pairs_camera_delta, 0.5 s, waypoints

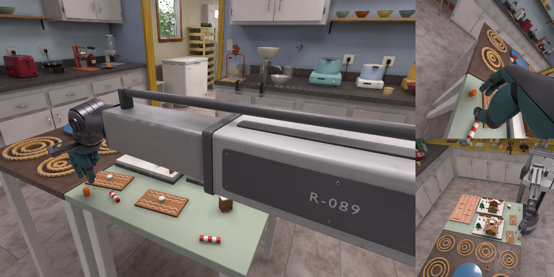R -343 105 666, 3 89 46, -75 -28 60, 33, tips 14 24 122, 23 72 123, 6 72 123, -8 32 78, -18 32 70. Base. Camera 452, 1 -91 -41

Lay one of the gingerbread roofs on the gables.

position x=+11 y=-5 z=+109 rotation rx=-2.4 ry=+28.6 rz=+17.3 thumb thumb_x=+0 thumb_y=+0 thumb_z=+0 middle middle_x=+0 middle_y=+0 middle_z=+0 ring ring_x=+0 ring_y=+0 ring_z=-1 little little_x=+0 little_y=+0 little_z=+1
